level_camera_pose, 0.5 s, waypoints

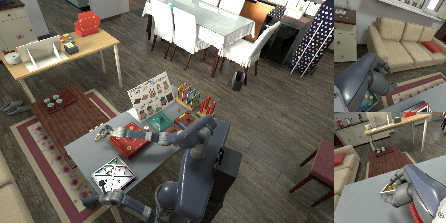R -434 1232 897, -72 67 -19, -25 1 97, 13, tips 15 27 124, 15 67 126, 6 44 74, -10 40 66, -22 39 59. L -406 1204 450, -52 61 60, 75 -1 66, 13, tips 15 -27 124, 15 -67 126, 7 -44 74, -10 -40 66, -21 -39 59. Base. Camera 1315, 4 73 69, 100 -5 0
R391808474428567481475501597013t500500500i500500500m500500500r500500500l500500500 L399801362448561560575499566013t500500500i500500500m500500500r500500500l500500500 B500500500

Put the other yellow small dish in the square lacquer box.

R385812483426567490487500599013i499500500r500501500 L399801362448561560576499566012i500501500m500500499r500500499l500500499
